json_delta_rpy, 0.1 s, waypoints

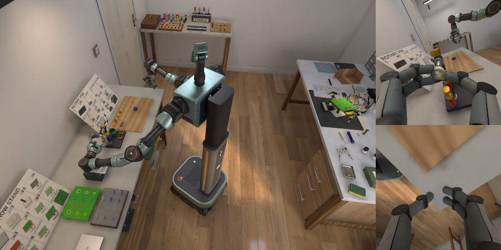R 649 -149 105, 0 0 -100, 100 -10 0, 17, tips 0 -18 146, 12 16 147, -12 16 147. L 490 514 193, 52 -85 -3, -79 -47 -41, 16, tips 0 19 129, 12 -16 130, -12 -13 130. Base. Camera -556 913 1384, 40 -52 -75, -79 -61 0

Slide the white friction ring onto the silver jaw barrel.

{"right": {"position": {"x": -0.1, "y": -0.2, "z": 0.3}, "rotation": {"roll": 0.1, "pitch": 0.0, "yaw": 0.0}, "grip": 0.14, "thumb": {"thumb_x": 0.0, "thumb_y": -0.1, "thumb_z": 0.0}, "index": {"index_x": 0.0, "index_y": 0.7, "index_z": 0.3}, "middle": {"middle_x": 0.0, "middle_y": 0.7, "middle_z": 0.3}}, "left": {"position": {"x": 9.1, "y": -14.5, "z": -0.5}, "rotation": {"roll": 0.8, "pitch": 0.1, "yaw": 0.5}, "grip": 0.01, "thumb": {"thumb_x": 0.0, "thumb_y": -2.2, "thumb_z": -0.9}, "index": {"index_x": 0.0, "index_y": 2.9, "index_z": -1.2}, "middle": {"middle_x": 0.0, "middle_y": 2.2, "middle_z": -0.4}}, "base": {"forward": 0.0, "left": 0.1, "turn_left": 0.0}}
